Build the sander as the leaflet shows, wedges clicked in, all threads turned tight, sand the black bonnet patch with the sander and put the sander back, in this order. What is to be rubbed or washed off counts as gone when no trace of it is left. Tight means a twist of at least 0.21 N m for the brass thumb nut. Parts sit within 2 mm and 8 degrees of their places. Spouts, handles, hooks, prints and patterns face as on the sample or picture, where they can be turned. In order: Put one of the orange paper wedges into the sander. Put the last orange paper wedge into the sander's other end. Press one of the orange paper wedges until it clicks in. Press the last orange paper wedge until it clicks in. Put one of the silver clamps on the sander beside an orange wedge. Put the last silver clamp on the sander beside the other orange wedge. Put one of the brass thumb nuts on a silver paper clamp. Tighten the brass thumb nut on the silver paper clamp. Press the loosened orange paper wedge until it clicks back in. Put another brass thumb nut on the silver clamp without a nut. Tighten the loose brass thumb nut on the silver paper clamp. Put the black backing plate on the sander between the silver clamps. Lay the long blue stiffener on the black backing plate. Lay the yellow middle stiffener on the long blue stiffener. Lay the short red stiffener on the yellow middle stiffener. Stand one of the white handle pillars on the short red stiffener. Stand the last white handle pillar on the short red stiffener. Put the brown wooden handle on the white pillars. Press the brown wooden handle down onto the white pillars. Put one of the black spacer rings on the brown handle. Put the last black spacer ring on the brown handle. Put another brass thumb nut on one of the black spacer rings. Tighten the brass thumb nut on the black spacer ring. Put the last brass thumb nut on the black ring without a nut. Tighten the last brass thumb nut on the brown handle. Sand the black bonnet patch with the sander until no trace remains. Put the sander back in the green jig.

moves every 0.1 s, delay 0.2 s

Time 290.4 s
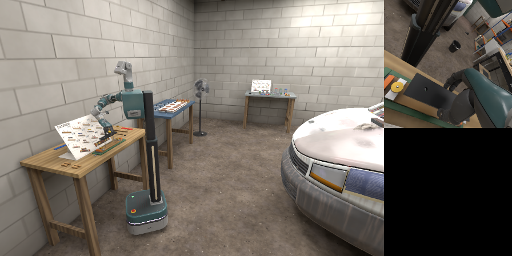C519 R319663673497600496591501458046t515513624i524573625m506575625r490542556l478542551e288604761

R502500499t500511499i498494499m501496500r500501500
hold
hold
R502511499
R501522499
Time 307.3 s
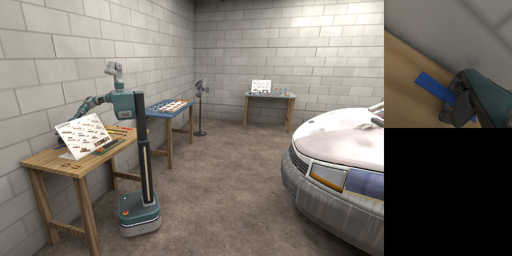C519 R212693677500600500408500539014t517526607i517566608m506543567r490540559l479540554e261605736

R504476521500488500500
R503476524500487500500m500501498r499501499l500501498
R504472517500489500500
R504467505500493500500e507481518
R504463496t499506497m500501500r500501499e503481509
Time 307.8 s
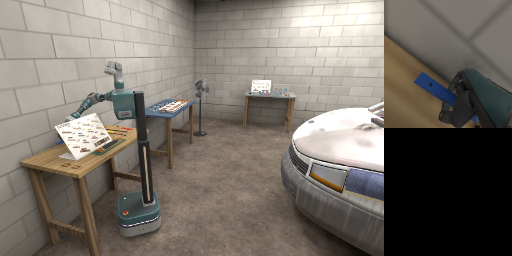C519 R212681685500600500403500526014t517526607i517566608m506544563r490542557l478541551e264597747

R503460492e501483504
R504458492e500482502
R504455492
R504452491
R504448490
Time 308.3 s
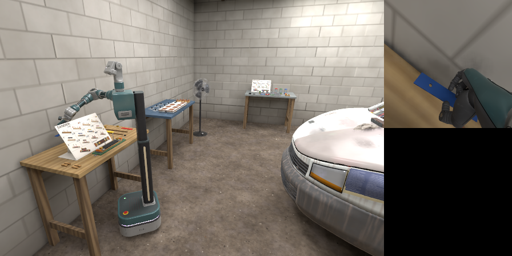C519 R214662683500600499402500521015t517526607i517566608m506545563r490542556l478542551e266588753

R505446488e500479498
R505445483e498476493
R504446477500499500500e495475485
R502451467501498500500
R500455460501497500500
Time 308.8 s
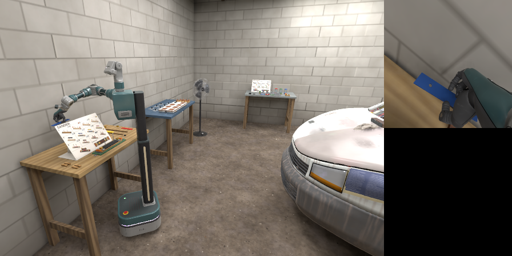C519 R215636677500600499402500521015t517526607i517566608m506545563r490542556l478542551e266578752

R500458455500497500500
R500458455500497500500
R503459455500496500500e494479462
R508461455500496500500e496479461
R520469457500495501500e498482466
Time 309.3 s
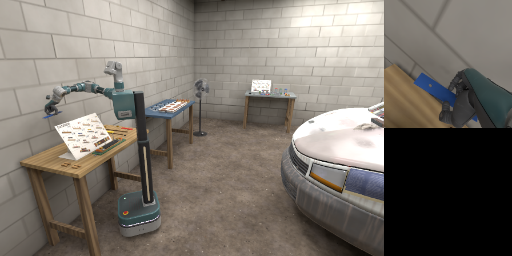C519 R215613657500600500401500517015t517526607i517566608m506545563r490542556l478542551e261567736

R533478460500494501500e499487471
R545489464500493500500e500490477
R551496468500493500500e501492479
R554499470500493500500e501493478
R554500471500493500500e501494476
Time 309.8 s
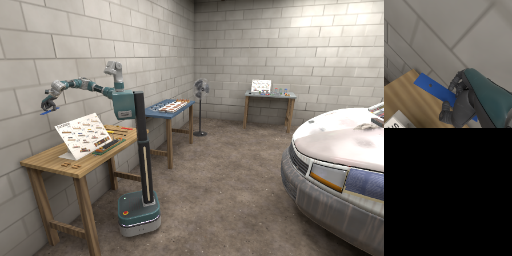C519 R229602637500600500400500507015t517526607i517566608m506545563r490542556l478542551e260559720

R554502470500493500500e502493473
R553506470500492500500
R550516472500492500500
R545527475500493499500
R537540480500493499500
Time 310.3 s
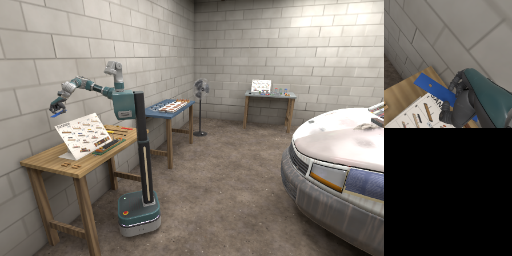C519 R255604622499600500400499494015t517526607i517566608m506545563r490542556l478542551e261555707

R530548484500493500500
R526553486500493500500e497523478
R525554487500493500500
R524554486500492500500
R524553486500492500500
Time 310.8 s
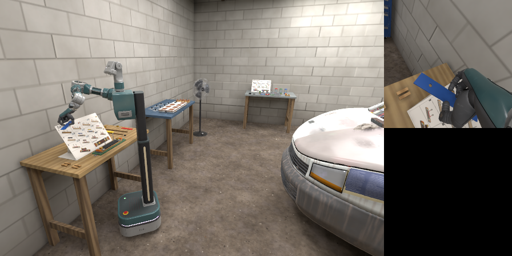C519 R271626613499600500402499482015t517526607i517566608m506545563r490542556l478542551e260563693

R523551487500493500500e502529477
R522548488499494500500e504527478
R518538491499495500500e504522483
R513527494500497500500e504517487
R507513497500498500500
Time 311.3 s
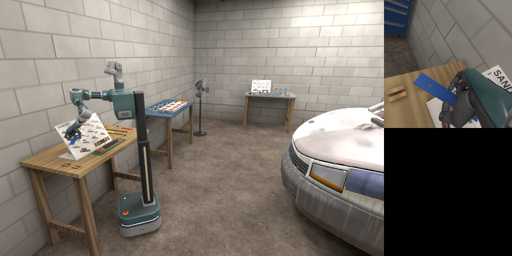C519 R282651607500600499405499470015t517526607i517566608m506545563r490542556l478542551e261577681

R503505499
hold
hold
hold
hold
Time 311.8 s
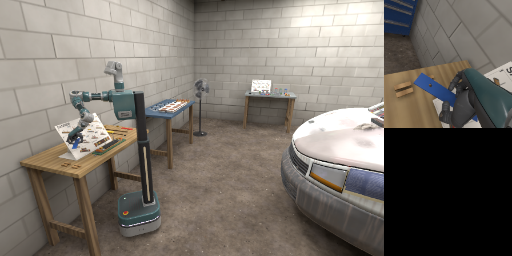C519 R284657605500600499405500468015t517526607i517566608m506545563r490542556l478542551e262582678

B499500499
B495500493
B488500482
B480500467
B471500453
B464500441
B457501432
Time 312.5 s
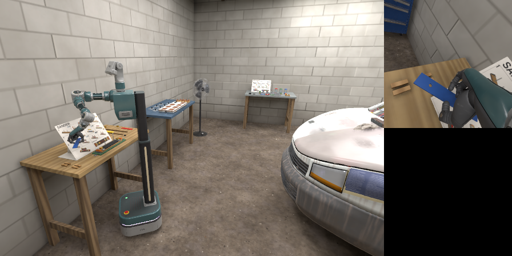C519 R284657610500600500404500472015t517526607i517566608m506545563r490542556l478542551e266581683

B454501425
B451502420
B450502418
B450502418
B452502421
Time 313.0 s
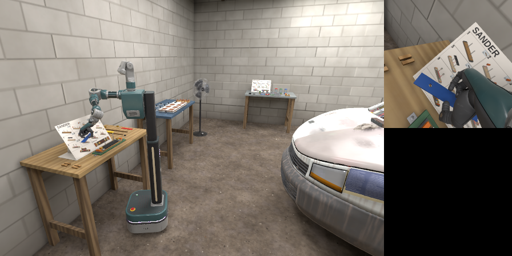C519 R292656637499600499400499495015t517526607i517566608m506545563r490542556l478542551e290581713

B455502427
B460501435
B467501446
B475500458
B483500471
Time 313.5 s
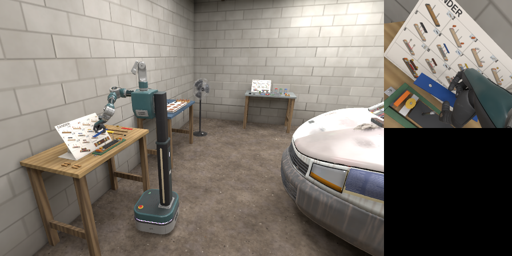C519 R307656664499600500402499522015t517526607i517566608m506545563r490542556l478542551e326582737

B491499485
hold
hold
hold
hold
